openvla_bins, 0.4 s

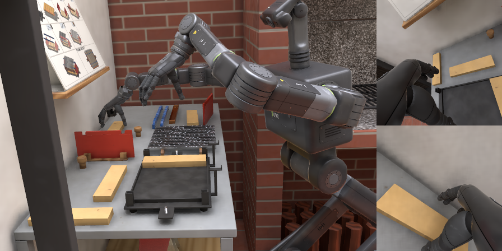R -347 -8 1673, 5 95 32, -100 4 4, 92, tips 15 -6 124, 24 100 126, 6 100 125, -10 40 66, -22 39 60. L -76 -82 1080, 5 95 31, 95 -14 27, 96, tips 15 12 123, 21 -106 124, 4 -106 125, -13 -107 122, -28 -104 102. Base. Camera 1364, -5 -95 -31

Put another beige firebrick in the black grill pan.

129 142 133 126 130 129 156 128 141 128 128 116 128 128 114 128 128 128 128 128 128 128 128 128 128 128 128 128 255 128 128 128 128 128 128 128 128 128 128 128 128 128 128 128 128 128 128
